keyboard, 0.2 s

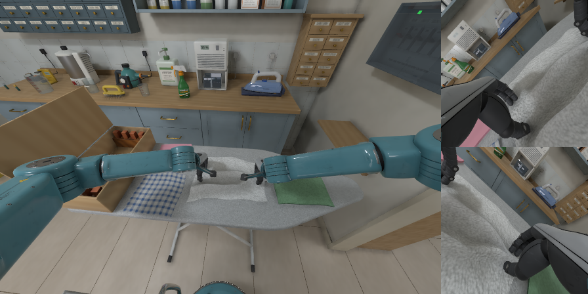R 153 504 351, 0 100 0, 14 0 99, 21, tips 16 30 123, 21 64 125, 4 68 125. L -76 504 381, 0 100 0, -13 0 -99, 53, tips 15 -13 124, 21 -82 125, 4 -79 125. Base. Head 6 43. Camera 1398, 0 68 73, 100 0 0

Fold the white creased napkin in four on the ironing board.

R> z2 L> x8 thumb 0 -6 1 index 0 4 0 middle 0 3 -1
